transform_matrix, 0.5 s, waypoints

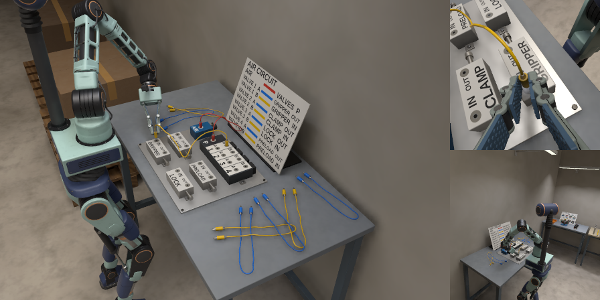R 286 46 87, -20 -71 -67, -96 26 0, 13. Base. Camera -188 -1448 1161, 38 70 -61, 88 -48 1
matrix: -0.173 -0.965 -0.198 0.286 -0.648 0.263 -0.715 0.046 0.742 0.005 -0.671 0.087; gripper: 0.013
base: 0.000 0.000 0.000

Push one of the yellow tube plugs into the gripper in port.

matrix: -0.173 -0.965 -0.195 0.286 -0.654 0.261 -0.710 0.047 0.736 0.005 -0.677 0.071; gripper: 0.000
